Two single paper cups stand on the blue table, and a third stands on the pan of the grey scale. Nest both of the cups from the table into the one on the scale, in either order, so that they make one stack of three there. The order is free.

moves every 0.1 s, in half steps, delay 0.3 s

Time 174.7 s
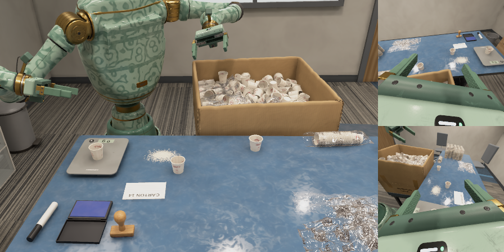C530 R410606485596526508517466407110e336626541 L517601553492538408406529520110e554586668

hold
R499498502 L499498502
Re500504496 Le503502499
R500496500e501510494 Le504508498
Re502516489 L500498500e506512494
Re500518488 Le508512493
R499498502e501522487 Le508514493
Re503524483 Le509518492
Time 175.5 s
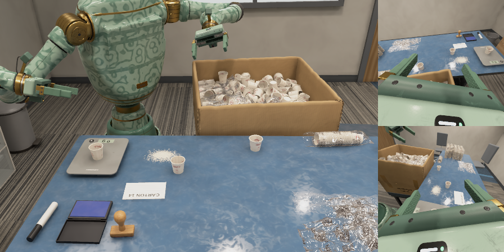C530 R410606485596526508517466407110e336628540 L517601553492538408406529520110e554587668

Re504526481 Le511520490
Re505526480 Le511520490
Re505526480 Le511520490
Re505526480 Le511520490
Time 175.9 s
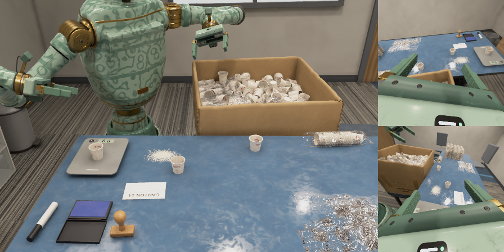C530 R410605485596526508517466407110e336632537 L517601553492538408406529520110e556591667

R500498500e504524481 Le511520490
Re503520483 L499500502e509518489
R500500500e504518486 Le508514491
Re503514488 Le507512492
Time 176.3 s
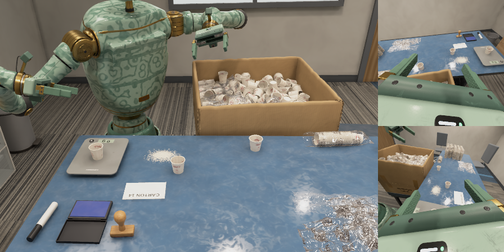C530 R410605485596526508517466407110e337638533 L517601553492538408406529520110e558595664

L498500499
Re502508497 L500502500e502506497
hold
L500500500
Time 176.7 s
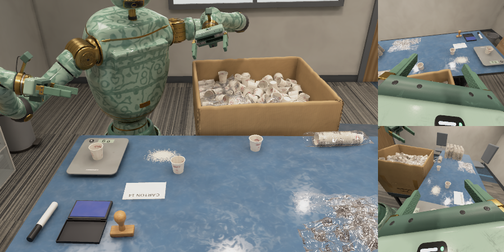C530 R410605485596526508517466407110e338642529 L517601553492538408406529520110e560598662

hold
hold
hold
R502502501
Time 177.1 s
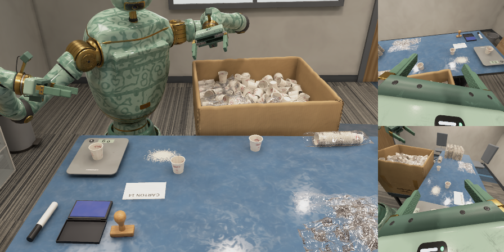C530 R410605485596526508517466407110e338642529 L517601553492538408406529520110e560599662

R504506498502500501500
R508512493506502501500
R519520488511504504500e514510492
R529528482516504505500e522514485
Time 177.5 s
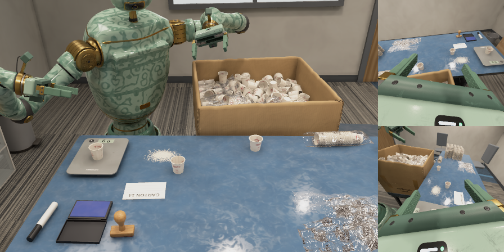C530 R410606485596526508517466407110e338642529 L517601553492538408406529520110e560599662

R538536478519504507500e527514481
R548546477523506511500e531516479
R560552477527508513500e537516476
R570556479528508516500e544516472
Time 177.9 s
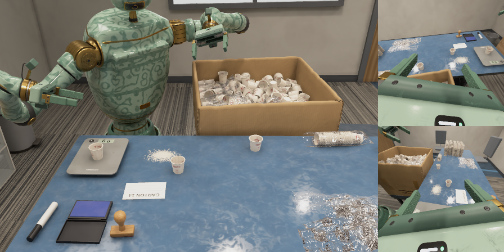C530 R415611482595528509516476404110e341644527 L517601553492538408406529520110e560599662

R580558482526508520500e550512469
R588560484526508522500e555508465
R594560490525508524500e558506464
R598560495520510525500e561502464
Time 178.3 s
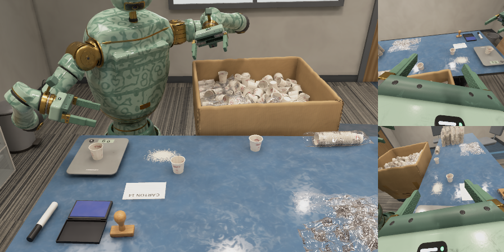C530 R429623477592537511513498401110e349647521 L517601553492538408406529520110e560599662

R598556499515510530500e562494465
R593550503510512531500
R589544506505512531500
R583540504502514529500e559480467
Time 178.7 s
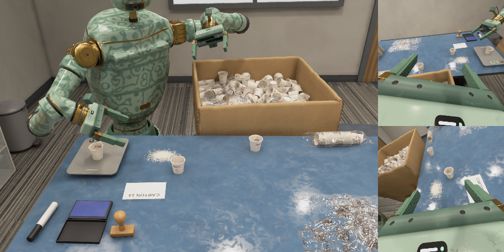C530 R450636474584552513505517402110e362648513 L517601553492538408406529520110e560599662

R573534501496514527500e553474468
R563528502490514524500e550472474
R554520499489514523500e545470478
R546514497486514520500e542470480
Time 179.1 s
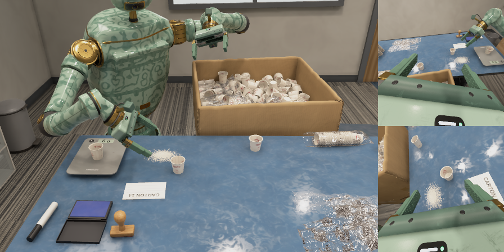C530 R469646475571570508492520402110e376644506 L517601553492538408406529520110e560599662

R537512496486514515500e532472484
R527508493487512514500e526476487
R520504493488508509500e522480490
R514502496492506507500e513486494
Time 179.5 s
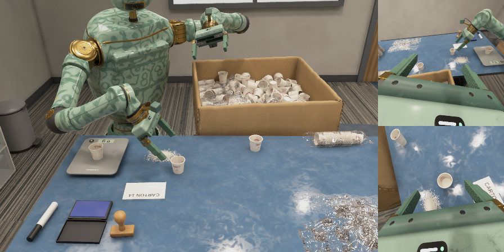C530 R481651474559581495479509403110e386638500 L517601553492538408406529520110e560599662

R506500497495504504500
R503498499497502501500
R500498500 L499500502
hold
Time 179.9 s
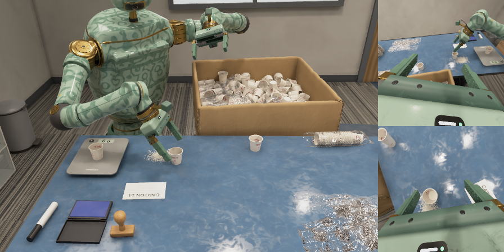C530 R485652473552584486473501404110e391633498 L517601553492538408406529520110e560599662

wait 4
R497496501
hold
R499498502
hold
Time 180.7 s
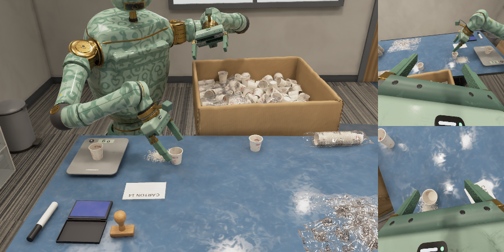C530 R485652473552584485472500404110e391633498 L517601553492538408406529520110e560599662

hold
R498500515500498500460
R497502533500496500500
R494508543500494500500
R494512545500494500500
R498512536502494501500
